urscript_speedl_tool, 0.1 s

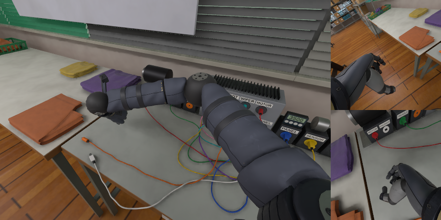R -244 431 523, -61 64 46, 79 45 42, 13, tips 17 27 107, 17 67 108, 6 44 75, -10 40 66, -21 39 60. L -522 208 43, 16 97 20, 78 1 -63, 51, tips 15 -2 124, 15 -92 125, 6 -43 74, -10 -40 66, -21 -39 59. Base. Head -31 38. Camera 1300, 0 62 79, 100 0 0

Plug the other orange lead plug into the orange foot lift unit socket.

speedl(in_tool([-0.094, -0.131, 0.037, -0.02, -0.30, -0.63]), a=5) # right
rq_move(219) # right
set_thumb([0.000, 0.000, 0.000]) # right
set_index([0.000, 0.000, 0.000]) # right
set_middle([0.000, 0.000, 0.000]) # right
set_ring([0.000, 0.000, 0.000]) # right
set_little([0.000, 0.000, 0.000]) # right
speedl(in_tool([0.000, 0.000, 0.000, 0.00, 0.00, 0.00]), a=5) # left
rq_move(120) # left
set_thumb([0.000, 0.000, 0.000]) # left
set_index([0.000, 0.000, 0.000]) # left
set_middle([0.000, 0.000, 0.000]) # left
set_ring([0.000, 0.000, 0.000]) # left
set_little([0.000, 0.000, 0.000]) # left
set_base([0.000, 0.000, 0.00])
set_head([0.00, 0.00])
